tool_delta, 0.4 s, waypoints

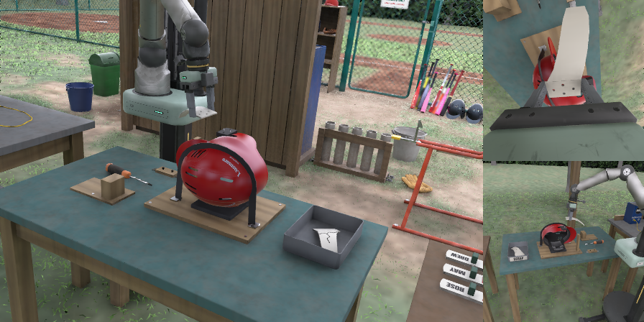R -89 360 1300, 14 99 -4, 64 -6 77, 68. Base. Camera 656, 3 37 93, 100 -8 0

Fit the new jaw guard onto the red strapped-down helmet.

R461553523502493481490 B500500500
